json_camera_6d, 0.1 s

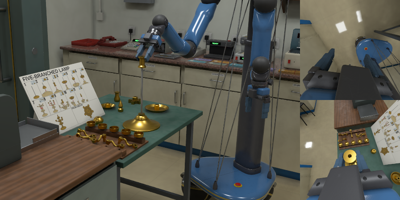R -35 -198 1853, -38 82 -43, -87 -16 46, 37. L 489 57 1835, -2 96 28, -50 -25 83, 94. Base. Camera 673, 2 -96 -28
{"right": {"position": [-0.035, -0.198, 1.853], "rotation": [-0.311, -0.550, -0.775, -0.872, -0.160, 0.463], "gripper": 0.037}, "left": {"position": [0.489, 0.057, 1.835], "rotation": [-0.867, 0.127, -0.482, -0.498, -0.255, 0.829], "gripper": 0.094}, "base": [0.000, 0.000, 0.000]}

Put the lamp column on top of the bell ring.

{"right": {"position": [-0.035, -0.169, 1.862], "rotation": [-0.311, -0.551, -0.774, -0.872, -0.160, 0.463], "gripper": 0.027}, "left": {"position": [0.490, 0.057, 1.835], "rotation": [-0.867, 0.126, -0.482, -0.498, -0.255, 0.829], "gripper": 0.094}, "base": [0.000, 0.000, 0.000]}
